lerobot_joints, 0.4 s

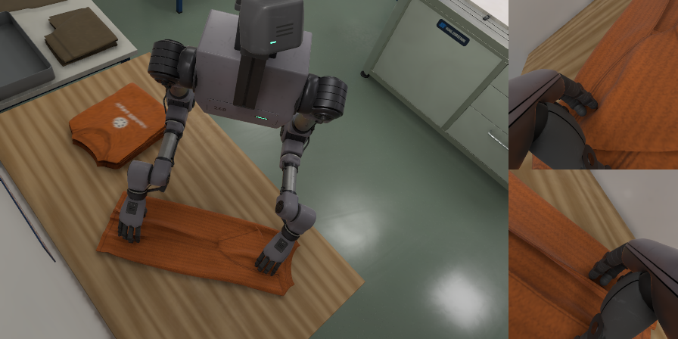R joints -32 0 117 0 -47 0, 297 -273 18, 1 0 -100, 100 0 1, 83, tips 15 -3 125, 25 94 126, 5 96 126, -15 91 122, -37 92 108. L joints -26 -4 118 20 -61 -40, 311 195 19, 2 -1 -100, -85 53 -3, 80, tips 14 -1 125, 25 -96 126, 5 -96 125, -15 -92 121, -37 -90 109. Torso joints 553. Base. Camera 838 3 1362, -55 6 -84, -14 98 16
{"right_j1.pos": -31.8, "right_j2.pos": 0.5, "right_j3.pos": 117.0, "right_j4.pos": 0.2, "right_j5.pos": -47.4, "right_j6.pos": 0.2, "right_grip.pos": 86, "right_thumb_x.pos": 15.4, "right_thumb_y.pos": -2.6, "right_thumb_z.pos": 125.2, "right_index_x.pos": 24.8, "right_index_y.pos": 94.4, "right_index_z.pos": 126.0, "right_middle_x.pos": 5.0, "right_middle_y.pos": 96.5, "right_middle_z.pos": 125.6, "right_ring_x.pos": -14.8, "right_ring_y.pos": 91.5, "right_ring_z.pos": 121.6, "right_little_x.pos": -37.5, "right_little_y.pos": 91.8, "right_little_z.pos": 108.0, "left_j1.pos": -26.0, "left_j2.pos": -3.9, "left_j3.pos": 118.3, "left_j4.pos": 19.6, "left_j5.pos": -60.9, "left_j6.pos": -39.5, "left_grip.pos": 83, "left_thumb_x.pos": 14.1, "left_thumb_y.pos": -1.3, "left_thumb_z.pos": 125.4, "left_index_x.pos": 25.0, "left_index_y.pos": -95.9, "left_index_z.pos": 126.2, "left_middle_x.pos": 5.0, "left_middle_y.pos": -95.9, "left_middle_z.pos": 125.4, "left_ring_x.pos": -14.8, "left_ring_y.pos": -91.7, "left_ring_z.pos": 121.3, "left_little_x.pos": -37.1, "left_little_y.pos": -89.8, "left_little_z.pos": 108.8, "t1.pos": 553.5, "forward.pos": 0.0, "left.pos": 0.0, "turn_left.pos": 0.0}

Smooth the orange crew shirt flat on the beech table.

{"right_j1.pos": -31.8, "right_j2.pos": 0.5, "right_j3.pos": 116.9, "right_j4.pos": 0.3, "right_j5.pos": -47.1, "right_j6.pos": 0.1, "right_grip.pos": 88, "right_thumb_x.pos": 15.4, "right_thumb_y.pos": -3.6, "right_thumb_z.pos": 125.2, "right_index_x.pos": 24.6, "right_index_y.pos": 94.9, "right_index_z.pos": 125.9, "right_middle_x.pos": 5.0, "right_middle_y.pos": 96.6, "right_middle_z.pos": 125.7, "right_ring_x.pos": -14.9, "right_ring_y.pos": 90.9, "right_ring_z.pos": 121.6, "right_little_x.pos": -37.5, "right_little_y.pos": 91.1, "right_little_z.pos": 108.6, "left_j1.pos": -26.0, "left_j2.pos": -3.8, "left_j3.pos": 118.1, "left_j4.pos": 19.7, "left_j5.pos": -60.6, "left_j6.pos": -39.6, "left_grip.pos": 85, "left_thumb_x.pos": 15.2, "left_thumb_y.pos": 1.1, "left_thumb_z.pos": 124.4, "left_index_x.pos": 25.0, "left_index_y.pos": -95.9, "left_index_z.pos": 125.1, "left_middle_x.pos": 5.0, "left_middle_y.pos": -95.3, "left_middle_z.pos": 125.4, "left_ring_x.pos": -14.8, "left_ring_y.pos": -90.4, "left_ring_z.pos": 121.3, "left_little_x.pos": -36.9, "left_little_y.pos": -90.1, "left_little_z.pos": 109.0, "t1.pos": 553.3, "forward.pos": -2.9, "left.pos": -9.9, "turn_left.pos": 1.9}
